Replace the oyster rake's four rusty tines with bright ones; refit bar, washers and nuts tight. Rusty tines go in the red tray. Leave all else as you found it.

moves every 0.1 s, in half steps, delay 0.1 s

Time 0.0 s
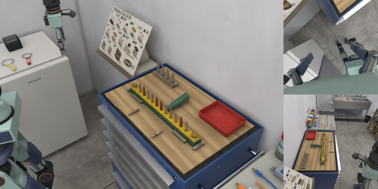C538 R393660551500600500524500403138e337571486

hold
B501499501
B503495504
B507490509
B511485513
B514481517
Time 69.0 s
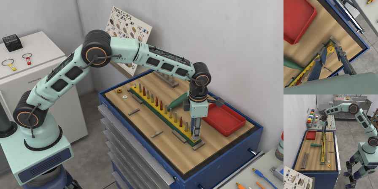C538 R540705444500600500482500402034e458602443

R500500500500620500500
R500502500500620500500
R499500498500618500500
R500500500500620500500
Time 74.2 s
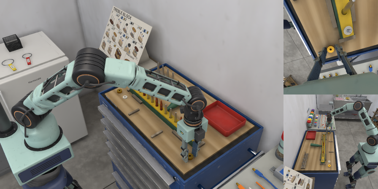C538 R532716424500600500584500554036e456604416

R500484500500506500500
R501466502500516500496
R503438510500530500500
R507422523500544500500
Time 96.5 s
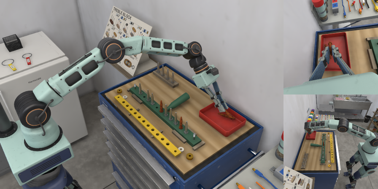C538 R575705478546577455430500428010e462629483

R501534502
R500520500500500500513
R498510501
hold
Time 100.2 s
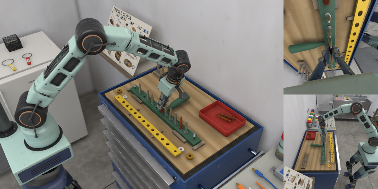C538 R510705488476594524430500428011e452597450

hold
hold
hold
R500486500
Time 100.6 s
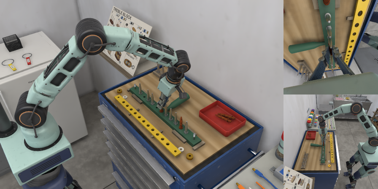C538 R510705488476594524430500428010e452597450

R502470499
R505448502499502498500
R513438504495502496500
R539444514487502491500
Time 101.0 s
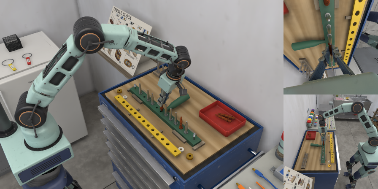C538 R510699488476594524430500429010e450595450

R565460521478504487500
R581480517470504481500
R588492505467506474500
R586498492467506470500
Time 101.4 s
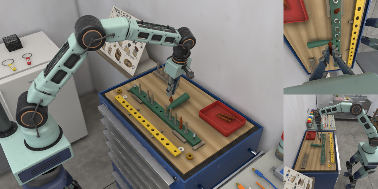C538 R522689491486598510428496431010e452598458

R584500484467506470500
R583504478467508470500
R581510474467508470500
R581516470467506470500
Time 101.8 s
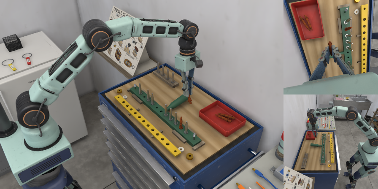C538 R541689489506599485424495435010e455606469

R584524466467504470500
R586534461469504471500
R583540460470504473500
R571538464474504475500
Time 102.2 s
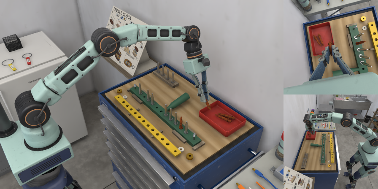C538 R561695481527587459420497440010e461623480

R555532472481502480500
R537522479488502486500
R521514485494500492500
R510506493
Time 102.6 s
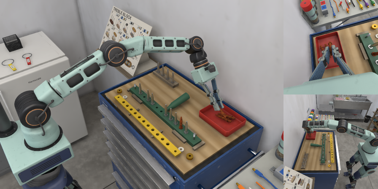C538 R571700476537577448419500442010e464633482

hold
hold
hold
R500512500500496500500
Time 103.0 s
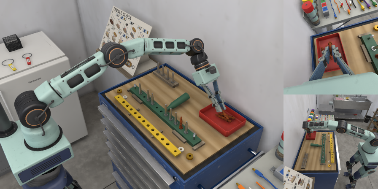C538 R572701475538577448419500441010e464633482

R500522500500490500500
R499534498499482498500
R497538499499478498500
R497532499500482500500
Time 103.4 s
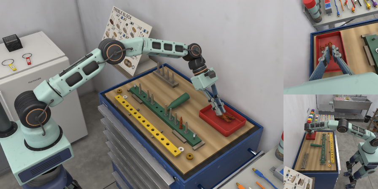C538 R572706475543576452425500434010e462629483

R498520501501488502513
R498510501
hold
hold
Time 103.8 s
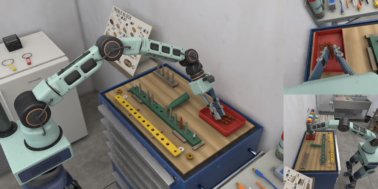C538 R571710475546577455430500429024e460625483

hold
hold
R502486499504500503500
R501468497509500509500
R501442493518500518500
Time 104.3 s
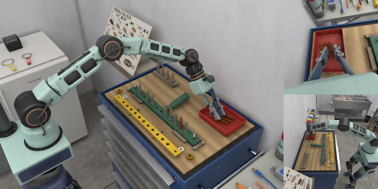C538 R571708475545578456430500429024e461624481

R495424491526500525503
R485422488531500529500
R469434484532500531500
R449458479531500534500
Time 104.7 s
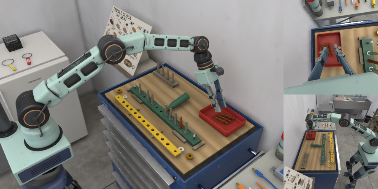C538 R570695473531590470430500429027e464621470

R430478477532500533500
R416490476532500531500
R408494473532500531500
R408498473532498533500e486462429
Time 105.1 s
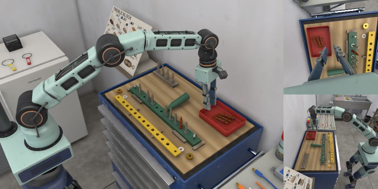C538 R556689469509599492430501429027e464613457

R409502472532498536500e490478429
R414506472530500532500
R421512477528500528500
R443526484520500521500
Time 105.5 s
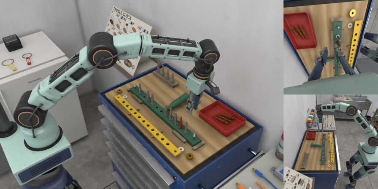C538 R537689463486598514430501429027e461605443

R468542490510500515500
R486556498
R496558500502500504500
R500546500
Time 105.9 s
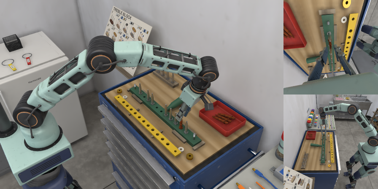C538 R529699460476594524430500429027e463608437

R502528499500500500473
R500514500
hold
hold
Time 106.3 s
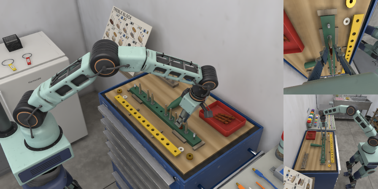C538 R529705460475594524430500429027e464609437

hold
hold
hold
hold
